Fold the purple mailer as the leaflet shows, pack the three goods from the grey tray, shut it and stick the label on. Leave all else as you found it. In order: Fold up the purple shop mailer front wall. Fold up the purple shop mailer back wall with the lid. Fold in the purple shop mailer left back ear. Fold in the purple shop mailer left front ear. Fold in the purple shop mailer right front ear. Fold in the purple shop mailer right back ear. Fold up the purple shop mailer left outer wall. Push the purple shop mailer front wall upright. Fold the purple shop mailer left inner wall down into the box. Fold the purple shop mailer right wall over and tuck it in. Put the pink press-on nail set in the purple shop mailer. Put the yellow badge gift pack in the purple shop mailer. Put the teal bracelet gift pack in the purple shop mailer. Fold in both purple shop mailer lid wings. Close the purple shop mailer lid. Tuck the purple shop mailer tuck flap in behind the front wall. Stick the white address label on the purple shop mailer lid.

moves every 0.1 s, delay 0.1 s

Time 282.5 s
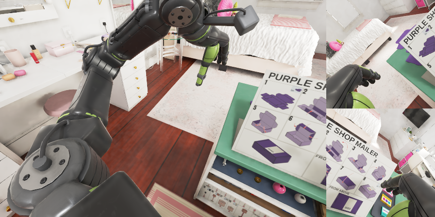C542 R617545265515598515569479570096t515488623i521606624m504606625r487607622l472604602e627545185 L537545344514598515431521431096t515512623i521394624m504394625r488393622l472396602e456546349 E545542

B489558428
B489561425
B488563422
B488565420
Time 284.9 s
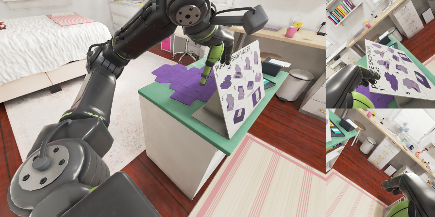C542 R620544264515598515569479569096t515488623i521606624m504606625r487607622l472604602e626545182 L540544343515598515431521431096t515512623i521394624m504394625r488393622l472396602e463544351 E545542

B497516481
B498512487
B499507493
hold
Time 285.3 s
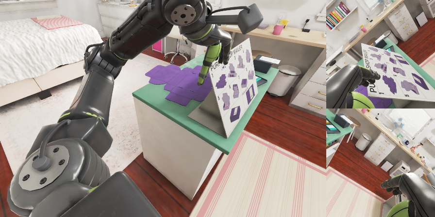C542 R618544264515598515569479570096t515488623i521606624m504606625r487607622l472604602e625544183 L538544344515598515431521431096t515512623i521394624m504394625r488393622l472396602e459544350 E545542

B500504500
B500510500
B500516500
B500520501
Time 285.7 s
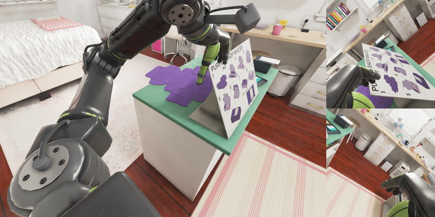C542 R617544265515598515569479569096t515488623i521606624m504606625r487607622l472604602e625544184 L537544344515598515431521431096t515512623i521394624m504394625r488393622l472396602e458544351 E545542

B500525501
B500531500
B500535500
B500539500
